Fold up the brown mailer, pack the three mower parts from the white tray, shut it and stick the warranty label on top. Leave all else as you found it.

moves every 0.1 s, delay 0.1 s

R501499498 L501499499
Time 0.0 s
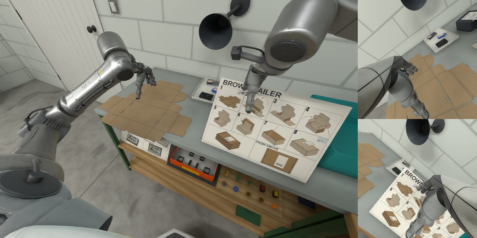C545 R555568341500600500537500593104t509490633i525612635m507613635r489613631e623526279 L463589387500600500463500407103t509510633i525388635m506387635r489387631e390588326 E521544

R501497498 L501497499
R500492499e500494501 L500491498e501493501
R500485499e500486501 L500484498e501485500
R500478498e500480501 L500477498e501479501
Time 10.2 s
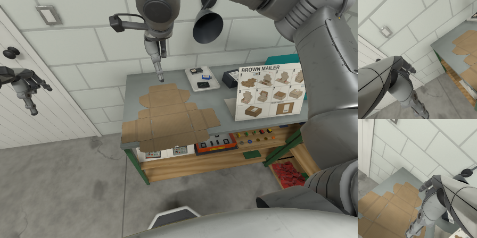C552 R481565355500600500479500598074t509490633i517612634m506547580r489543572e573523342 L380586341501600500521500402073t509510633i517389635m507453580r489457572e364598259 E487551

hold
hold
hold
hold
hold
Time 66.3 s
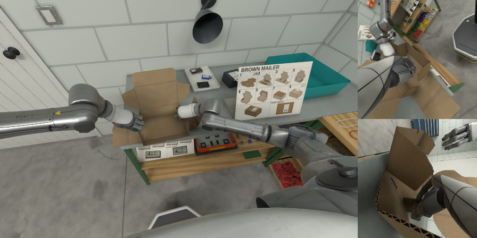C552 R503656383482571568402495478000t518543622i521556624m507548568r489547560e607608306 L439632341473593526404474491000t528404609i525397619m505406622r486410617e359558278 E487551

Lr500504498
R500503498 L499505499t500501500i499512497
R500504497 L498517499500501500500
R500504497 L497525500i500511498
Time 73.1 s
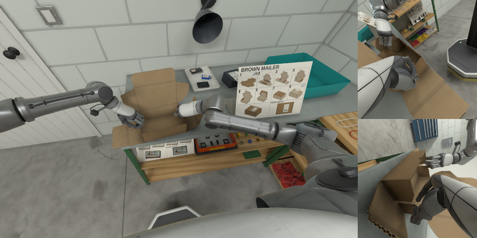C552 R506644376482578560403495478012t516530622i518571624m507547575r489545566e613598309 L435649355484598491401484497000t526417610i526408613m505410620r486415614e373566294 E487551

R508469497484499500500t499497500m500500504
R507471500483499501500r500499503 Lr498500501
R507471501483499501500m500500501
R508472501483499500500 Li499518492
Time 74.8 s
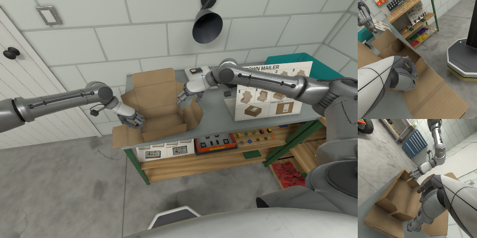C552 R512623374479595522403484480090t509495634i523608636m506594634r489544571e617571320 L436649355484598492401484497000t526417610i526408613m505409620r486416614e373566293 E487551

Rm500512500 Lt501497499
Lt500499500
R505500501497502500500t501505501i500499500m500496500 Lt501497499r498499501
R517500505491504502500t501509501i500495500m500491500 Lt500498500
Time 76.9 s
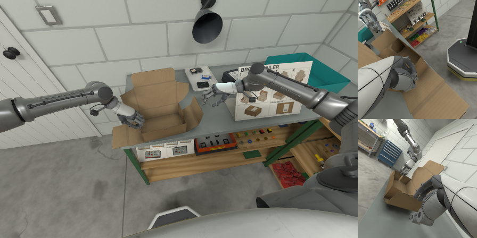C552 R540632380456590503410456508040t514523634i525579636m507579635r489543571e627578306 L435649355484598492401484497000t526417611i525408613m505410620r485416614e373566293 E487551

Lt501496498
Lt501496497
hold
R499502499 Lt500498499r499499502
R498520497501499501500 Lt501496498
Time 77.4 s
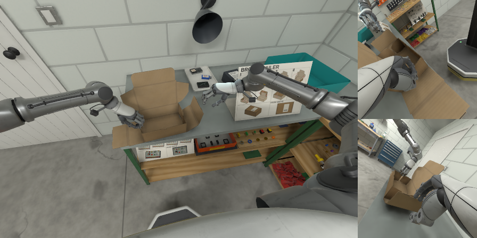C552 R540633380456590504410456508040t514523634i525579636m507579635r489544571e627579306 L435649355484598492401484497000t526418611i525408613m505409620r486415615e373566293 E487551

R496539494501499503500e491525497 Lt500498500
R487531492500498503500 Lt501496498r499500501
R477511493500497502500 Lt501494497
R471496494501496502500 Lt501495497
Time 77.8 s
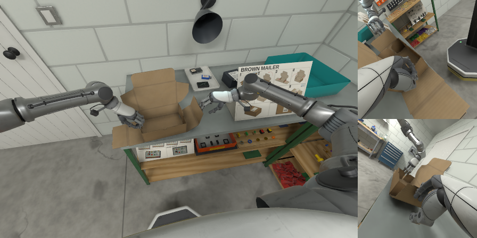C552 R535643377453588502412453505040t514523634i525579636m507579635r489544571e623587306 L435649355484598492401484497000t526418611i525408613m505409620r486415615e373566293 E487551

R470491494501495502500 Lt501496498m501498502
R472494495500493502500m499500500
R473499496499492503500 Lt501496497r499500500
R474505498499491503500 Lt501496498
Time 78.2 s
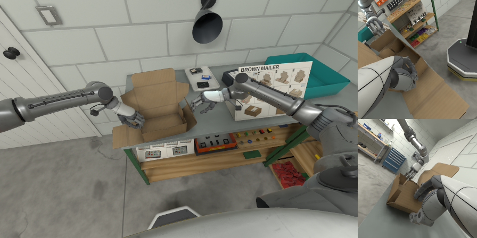C552 R523641375450586498414449496040t514523634i525578636m507579635r489544571e617591310 L435649355484598492401484497000t526418612i525408613m505409620r486415615e373566293 E487551

R474509499500491503500i501500499e474512516
R474509500501492500500 Lt501495496
R474508501501492497500i501501500 Lt501496497r498500501
R475506501501493495500
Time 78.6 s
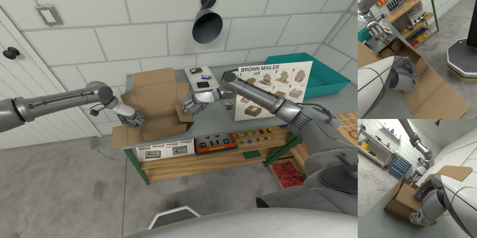C552 R511645375450586491415449484040t514523634i526579635m506578635r489544571e606594317 L435649355484598492401484497000t526418611i525408613m505410620r486415614e373566293 E487551

R477503500501495493500i500501500 Lt501495498
R479502498502497491500i499500500m501500500 Lt500497499m500497501
R481502496503498489500 Lt501495497
R484506496504499486500
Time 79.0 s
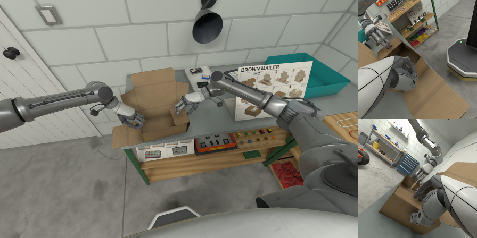C552 R503647374464593491410463478042t514520634i525579635m507579635r489544571e600592323 L436649355484598492401484497000t526418612i525408613m505409620r485416614e373566293 E487551

R488511497504500484500t500505500e489484515 Lt501494496r499500501
R492514498504501484500t501510499i500497500m499498500r500500498 Lt501495497
R496516498504500485500t501510499r500500497
R498512499503500490500t501510499m499497500r500500497 Lt501494496
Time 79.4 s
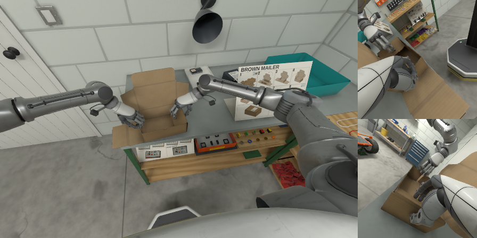C552 R502652374483599496404483477039t514523634i525577635m507578635r489544570e596585329 L436649355484598492401484497000t526418612i525408613m505409620r485416614e373566293 E487551

Rt501510498i500497499m500496499r500500497 Lt501495497
Rt500507499i500498500m500497500r500500497
Rt500505499i500499500m500499500r500500497 Lt501494496
Rt500503500i500501500r500501497 Lt501495497
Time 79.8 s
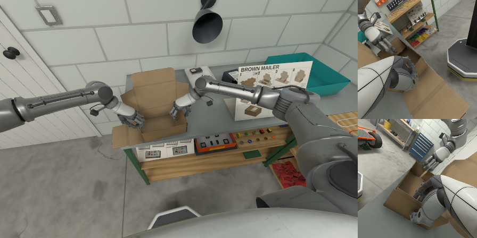C552 R502653374487599497404487477036t514524634i526576635m506576635r489544565e596585329 L436649355484598492401484497000t526418612i525408613m505409620r485416614e373566293 E487551

Rt500504500i499500500r500501499 Lr500499501
Rt501514497i499495499m500495498 Lt501494496
R501501499t501517496 Lt501495497
R502501500500500499500t501519496i500493499m500493499 Lm500498502
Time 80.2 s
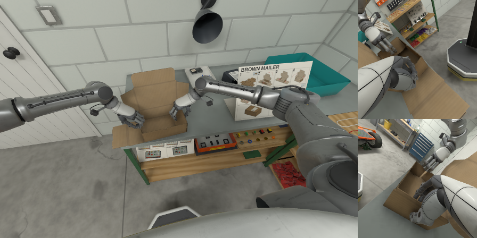C552 R502653374487599498404487477032t515526634i525574635m507574634r489545565e596585329 L436649355484598492401484497000t526418612i525408613m505409620r486415614e373566293 E487551

R501500500t501518496i500494499m500494499 Lt501494496
R500499499t500517496i500493499m500494499r500500499 Lt501495497
R500499499t500518495i499493498m500493498 Lm500499502r499500500
R501499499500500499500t500519494i499493498m500493498 Lt501494496
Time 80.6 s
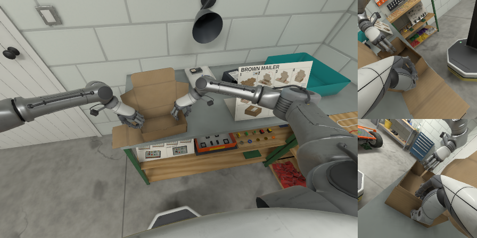C552 R503653374488599498403488477022t516531633i525569634m507569634r489545564e596584329 L436649355484598491401484497000t526418613i525408613m505409620r486415614e373566293 E487551

R501500499t500520494i499493498m500493498 Lt501495496
R501500500t500520494m500493498r500500499 Li499517492
R502499500t500521493i499492498m499492497 Lt501494495
R502499500500501499500t500522493i499491498m499490497r500501499 Lt501495497
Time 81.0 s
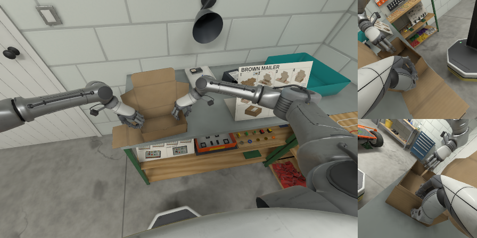C552 R504653374489599498403489477019t516534633i525569634m507569634r489545563e596584329 L436649355484598491401484497000t526418612i525408613m505409620r486415614e373566293 E487551

R503500500t500523492i499489497m499489496 Lt501495497
Rt500523492i499488497m500488496r500500499 Lt501494496
Rt500524491i499487496m500486495r500500499 Lt501495497
R501499500t500525490i498486495m499486494
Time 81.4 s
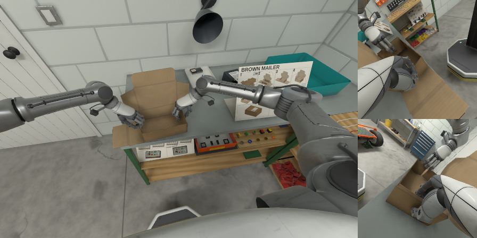C552 R504653375490599498403490477017t516536633i526568635m507569635r489546562e597584329 L436649355484598491401484497000t526418613i525408613m505409620r486415614e373566293 E487551

Rt500526490i498485495m499485494 Lt501494496
Rt500527489m499484493r500500499 Lt501495496
Rt499527489
Rt499527489 Lt501494495
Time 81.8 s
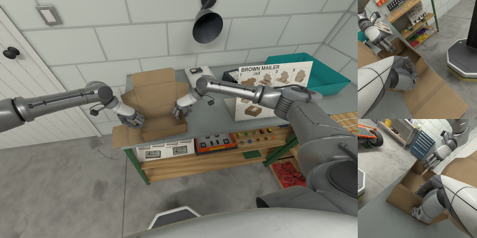C552 R504653375490599498403490477016t516536633i526567635m508568635r489546561e597584329 L436649355484598491401484497000t526418613i525408612m505409620r486415614e373566293 E487551

Rt499527489 Lt501495497
Rt499527489 Lt501495497m500498503
Rt499527489 Lt501494496i500517493
R501499500500500501500t499527489 Lt501495496
R503499500498500506500t498527489
R505498501497500512500t498527489 Lt501494495
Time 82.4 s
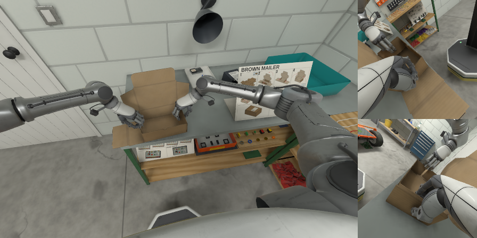C552 R505653375487599497404486477015t516536633i526567635m508568635r489546561e598585328 L436649355484598491401484497000t526418613i525409612m505410621r486416614e373566293 E487551

R506498501496500515500t498526489 Lt501495497m500497501
R506498501496500516500t498526489r500500499 Lt501495496
R504498501497500511500t498527489i498485495m498484493 Lt501494496
Rt498527489
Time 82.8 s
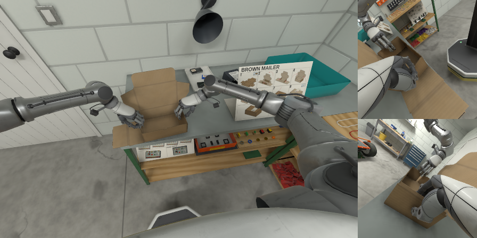C552 R505653375468594493408467477014t516536633i526567635m507567635r489547561e599591324 L436649355484598491401484497000t526418613i525409612m505410621r486416614e373566293 E487551

Rt498527489 Lm501497501r500499501
Rt498527489
R501502500t497527489
R501506500t497527489
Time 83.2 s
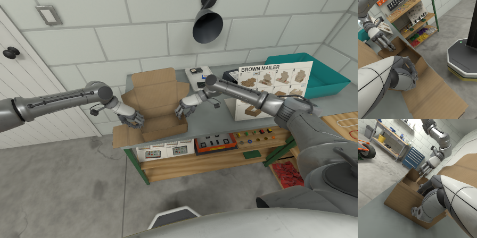C552 R506653375468594493408467478014t516536633i526566635m507567635r489547560e599592324 L436649355484598491401484497000t526418613i525409612m505410621r486415614e373566293 E487551

R501507500t497527489e496501501 Lm501496500r499499501
R501510500500501499500t497527489 Li500517494
R501514500500501497500t497527489 Lt501495496
R501517500500500495500t503529488m499486493
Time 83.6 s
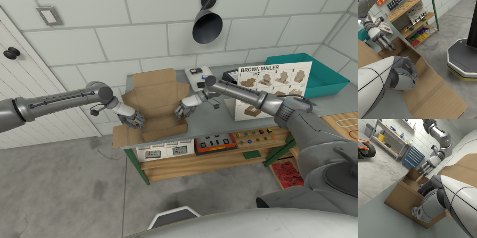C552 R505654376469595495408468477013t516537633i526565635m507566635r489547560e599591325 L435650356484598491401484496000t526419613i525409612m505409620r485415614e374567294 E487551

R500520500499500493500t503529488i497487495 Lt501494495r500500501
R500523500499501492500t503528488 Lt501494496
R500523500498501494500t503527489
Rt503527489 Lt501494495
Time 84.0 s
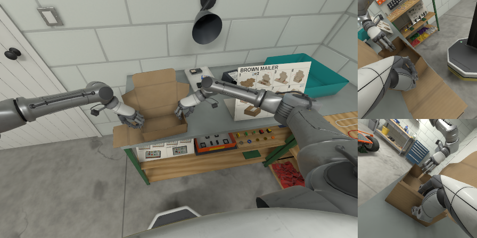C551 R505655377478598499405478476004t517539632i524559633m506560632r489548560e598588328 L435650357484598491401483496000t525419614i525409612m505409620r486415615e374567296 E487551

Rt502526489m500493496 Lt501494496
Rt502526489 Lm500498501
Rt502526489
R499522499495502496500t502525489 Lr500501500
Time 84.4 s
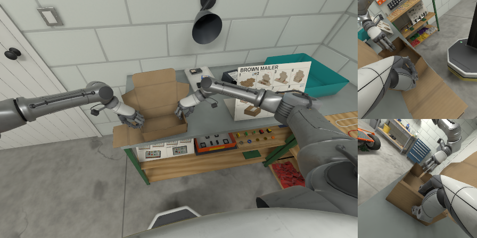C551 R505655377479598499405479475004t517540632i524560633m506560632r489548560e598588328 L435649357484598491401484496000t525419614i525409612m505409620r486415615e374567296 E487551

R499523499496502493500t502525489
R499523499496501494500t502525489 Li500516495
Rt502525489
Rt502525489 Lt502494495r500499499
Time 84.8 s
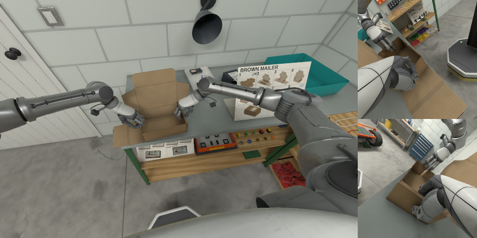C551 R505655377485599501404486475004t517540632i524560633m507560632r489547559e597586330 L435650356484598491401484496000t525419614i525409613m505409620r486416615e374567296 E487551

Rt502525489 Lt501494496
Rt502525489 Lt501494495m500498502
R499524499496501496500t502525489
R499524499497501493500t502525490
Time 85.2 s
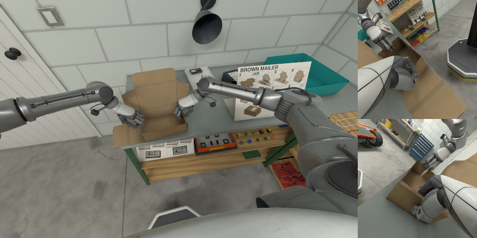C551 R505655377487599502404487475004t517540632i524560633m507560632r489547558e597586330 L435649357484598491401484496000t525419614i525409613m505409620r486415614e374567296 E487551

R499524499496501494500t502525490 Lm501498501r500500501
Rt502525490
R500524499t502525489 Lt501494496
Rt502526489
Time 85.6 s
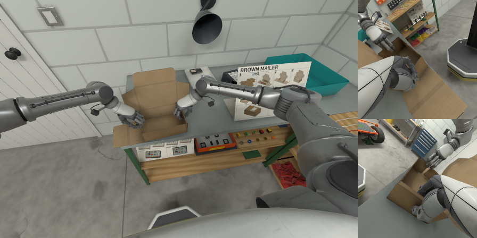C551 R505655377491600502403492476004t517539632i524559633m507560632r489546557e596584331 L435649357484598491401483496000t525419614i525409613m505409620r486416614e374567296 E487551

Rt502526489
R500519499495501501500t502526489 Lt502493494
R501514499494501504500t502526489 Lt501494495m500498501
R500510499494501505500t502526489
R500505499494501506500t502526489 Lt502493495r499499501
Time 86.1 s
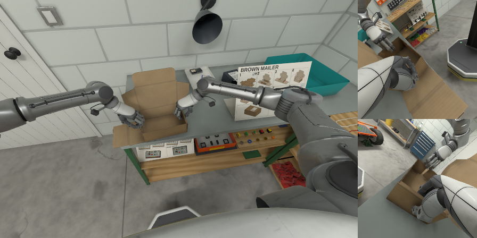C551 R505655376486599501404487476004t517539632i524559633m507560632r489547558e597585329 L435649356484598491401484496000t525419614i526409613m505409620r486416614e374567295 E487551

R499501499494501506500t502526489 Lt501494496
R499497499495500507500t502526489
R500495499495500510500t503526489 Lt502493494
R501495499494501514500t503526489e501512493 Lt501494495i499515495r498500501
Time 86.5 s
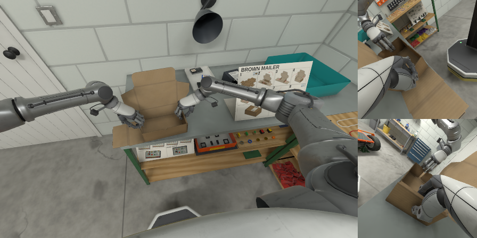C552 R506653375473596495407473476005t517539632i524560633m507560632r489547561e599588326 L436649355484598491401484497000t525419615i526409613m505409620r486415614e373566293 E487551

R501497499495501511500t503526489
Rt503526489
Rt503526489 Lt502493494
R499500499t503526489 Lm501499501
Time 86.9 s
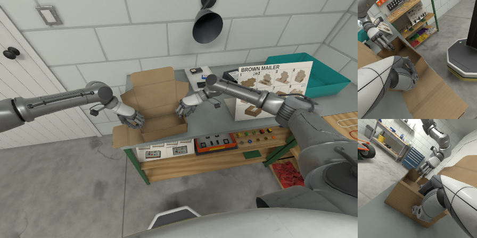C552 R506652375467594493409466477005t517539633i524560633m507561633r489547561e600590324 L436649355484598492401484497000t525419614i525409613m505409620r486416614e373566293 E487551

R499503499t503526489
R499507499t503526489
R499509499499500500500t503526489 Lt501494495
R499509499499500498500t503526489 Lt502493495m501499501
R499512499499501496500t503526489 Lt501494495
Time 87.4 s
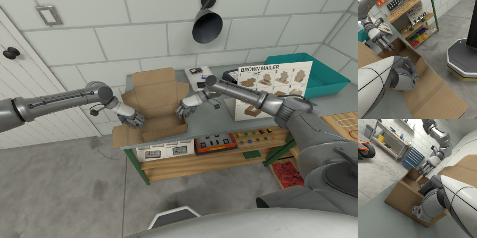C552 R506654375467594494409467477005t517539633i524560633m507561633r489547561e599591325 L435649355484598492401484497000t525419614i525409613m505409620r486416614e373566294 E487551

R498515499500501495500t503525489 Lt502493494
R498518499499500493500t502525489 Lt502494495
R498521499499500492500t502525489 Lt502493494r499499501
R498522498498501493500t502525489 Lt502494495
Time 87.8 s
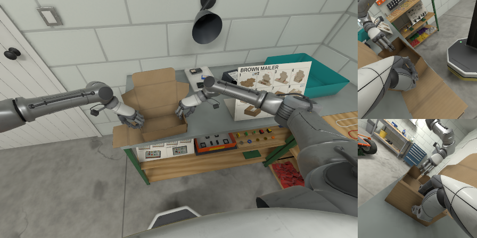C551 R505654377474596497406474476005t517540632i525560633m507561633r489547559e598589327 L435649356484598492401483496000t525420615i525410613m505410620r485416614e373567295 E487551

Rt502525489 Lt502493494
Rt502525489 Lt502494495
Rt502525489 Lt502493494i500515496
Rt502525489 Lt502493495m501498501
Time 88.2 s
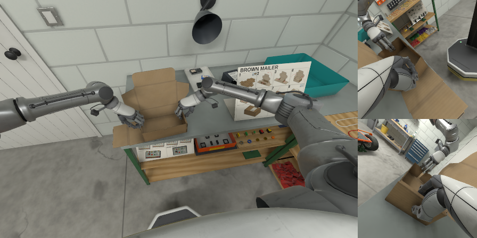C551 R505654377476597499405477477004t517540632i525560633m507561633r489547558e598588328 L435649356484598492401484496000t525420615i525410613m505410620r485415614e373567295 E487551

R498523498497500494500t502525489
R498524498497500491500t502525489
R498524498497500492500t502525489
Rt502525489 Lt502493494r500500501
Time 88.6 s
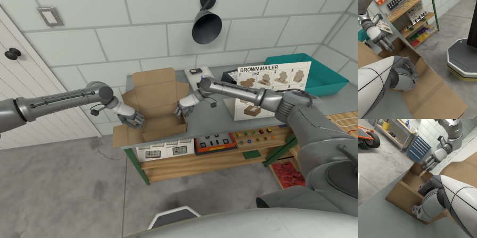C551 R505655377483598501404483477004t517540632i525560633m507561632r489546557e598586329 L435649356484598492401484496000t525420615i525410613m505410620r485415614e373567296 E487551

Rt502525489 Lm501497501
Rt502525489 Li500515495
Rt502525489
R499524498496500494500t502525489
R498525498497500491500t502525489
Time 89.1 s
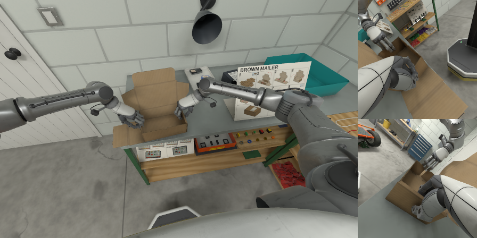C551 R505655377484599501404484477004t517540632i525560633m507560632r489546557e597586330 L435649356484598491401484496000t525420615i525410613m505410620r485416615e373567296 E487551

Rt502525489 Lm501497500
R499525499496500496500t502525489m499493497 Lr500499500
Rt502525489
Rt502525489
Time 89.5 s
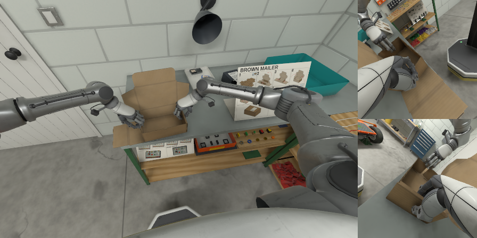C551 R505655377490599503403491477004t517540632i524559633m506560632r489546556e596584331 L435649357484598491401483496000t525420615i525410613m506409620r485415614e373567296 E487551

R500524499495500498500t502525489 Lm500498501
Rt502525489
R500519498495500500500t502525489e494507500 L498504500
R501513497494501503500t502525489e497507499 L498499501499502503500r500501500
R501508497494501504500t502525489e500506497 L498498505i500515494
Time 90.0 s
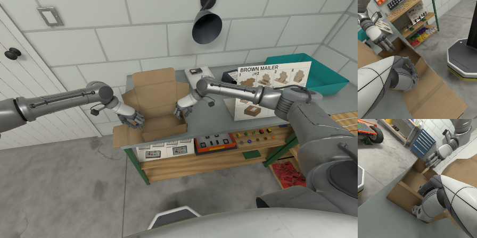C552 R506654376488599501403488477004t517540632i524560633m506560632r489546557e598584330 L435649356483598491402483497000t525420615i525410613m506408620r486415614e374566295 E487551

R500503496495501504500t502525489 L498497508i500511496
R500502496496501503500t502525489 L498500505i500500499m500501500
Rt503527489i499490497m500490496 L499503500i500497500
R501502497t503527489i499489496 L500505497i500497500m499502500r500499500
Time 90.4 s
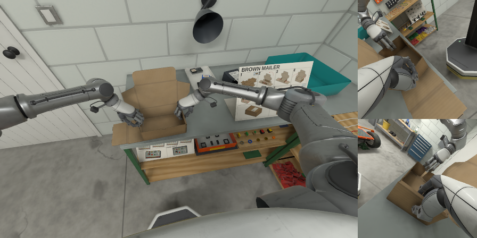C552 R505654374483599499404483478004t517541632i525561634m506561633r489547559e600585327 L434649357482598491402482498000t526417613i525406613m506408620r486416614e375565294 E487551

Rt503527488m500489495 L500508496i500498500
Rt503526488i498488495 L500510496
Rt503526488 L500511496t501498498i501501501
Rt503526488 L500511496t501498498i501503502r499499501
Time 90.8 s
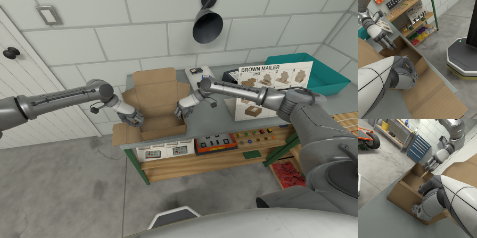C552 R506654374483598498404483478004t517541633i525561634m506561633r489547559e599585327 L435649357484598492401483497000t526416612i524404612m504409620r486416613e375567294 E487551

Rt503527488 Li501504502m501500500
Rt503527488 Li502506502r499499502
Rt503526488 Li502507502m501500499
Rt503526488 Li502508501
